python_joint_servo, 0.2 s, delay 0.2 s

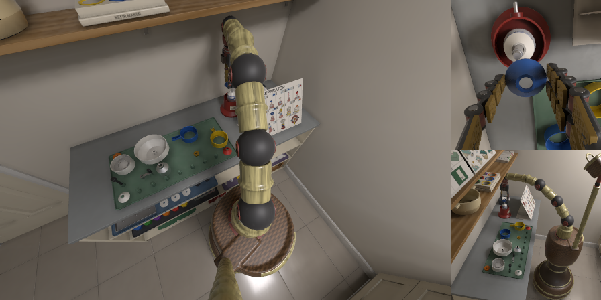R joints 35 40 10 48 0 81 -108, 658 -435 251, 0 1 -100, -96 29 1, 57. Torso joints 143. Base. Camera 31 141 821, 40 -35 -85, -66 -75 0
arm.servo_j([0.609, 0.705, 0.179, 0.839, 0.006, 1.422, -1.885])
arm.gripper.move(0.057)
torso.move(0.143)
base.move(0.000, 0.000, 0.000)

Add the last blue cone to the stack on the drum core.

arm.servo_j([0.640, 0.784, 0.164, 0.776, 0.000, 1.414, -1.963])
arm.gripper.move(0.051)
